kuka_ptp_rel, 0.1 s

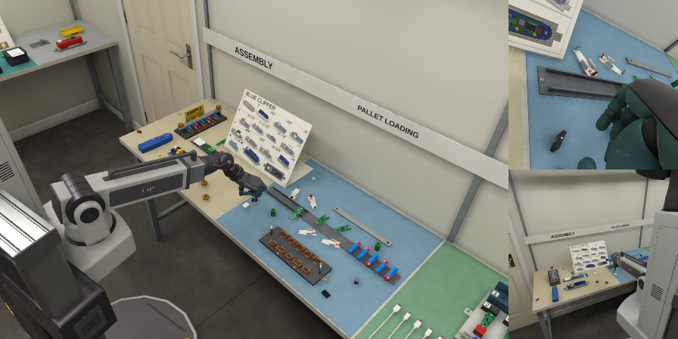R joints 18 78 45 -26 -49 45, 621 -233 876, 0 0 -100, 63 -78 0, 16, tips 17 23 104, 17 72 105, 6 36 86, -9 32 79, -18 32 70. Torso joints 682. Base. Camera -373 -975 2065, 61 45 -65, 59 -81 -1

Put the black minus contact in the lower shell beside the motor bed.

PTP_REL {A1 -0.23, A2 -0.76, A3 4.8, A4 -0.15, A5 0.84, A6 0.15}
GRIP(15.6)
